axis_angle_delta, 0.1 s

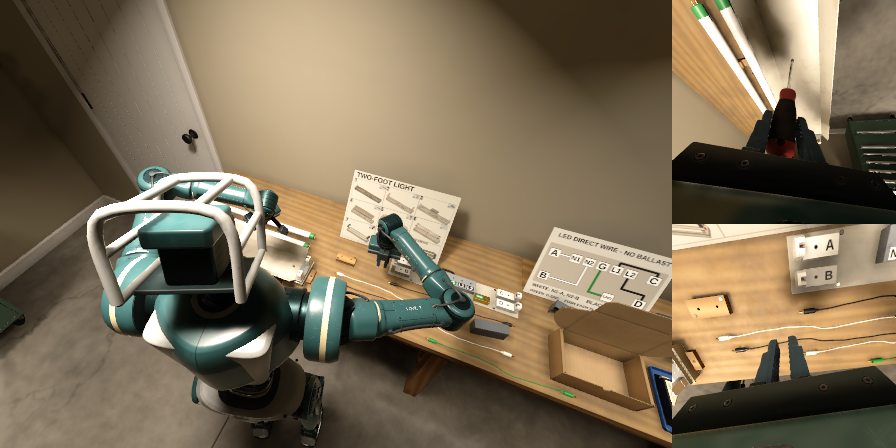R 397 -358 132, -1 -1 -100, -16 -99 1, 14. L 434 88 234, 31 35 -88, -74 67 0, 33. Base. Camera -226 -259 1050, 65 7 -76, 13 -99 1

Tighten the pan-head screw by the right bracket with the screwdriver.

right position: 0.0 0.0 0.1; rotation: 0.58 -0.80 -0.14 0.1
left position: -1.3 -5.4 0.2; rotation: 0.00 0.00 -1.00 2.0; gripper: 0.0
base: 0.0 0.0 0.0
